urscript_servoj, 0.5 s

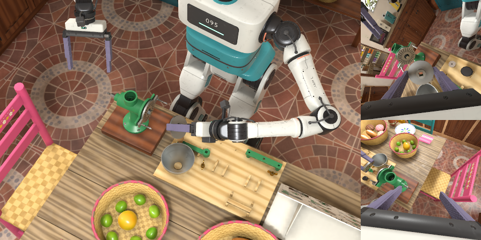R joints 63 61 -26 114 -94 102 18, 477 -293 279, 43 25 -87, 44 -90 -5, 128. L joints 61 55 -62 109 -70 56 -95, 453 65 159, 7 -80 -59, -67 40 -63, 83. Torso joints 316. Base. Camera 1127 524 1664, -41 -27 -87, -55 84 -1
servoj([1.1029, 1.0683, -0.4601, 1.9848, -1.6417, 1.7849, 0.3116]) # right
rq_move(0) # right
servoj([1.0636, 0.9540, -1.0849, 1.8973, -1.2183, 0.9744, -1.6653]) # left
rq_move(90) # left
set_torso([0.316])
set_base([0.000, 0.000, 0.0000])

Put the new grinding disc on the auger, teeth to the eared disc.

servoj([1.1023, 1.0687, -0.4597, 1.9858, -1.6414, 1.7846, 0.3122]) # right
servoj([0.9133, 0.8506, -1.0575, 1.8742, -1.1326, 0.7479, -1.6153]) # left
rq_move(110) # left
